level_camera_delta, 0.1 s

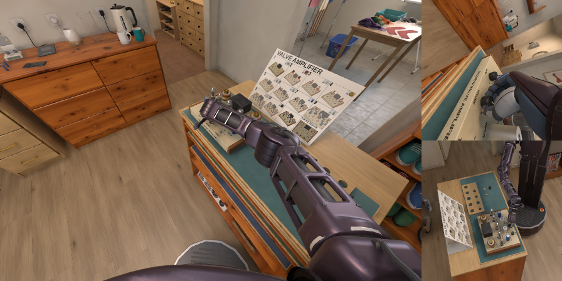R 2 533 541, 31 93 19, -42 -5 91, 17, tips 13 23 104, 20 52 105, 5 54 105, -8 36 47, -18 35 43. Base. Head 5 52. Camera 611, 0 79 62, 100 0 0

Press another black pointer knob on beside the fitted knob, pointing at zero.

R500502500500499500484t503530487i498486494m499484492r500500500l501499501 B500500500
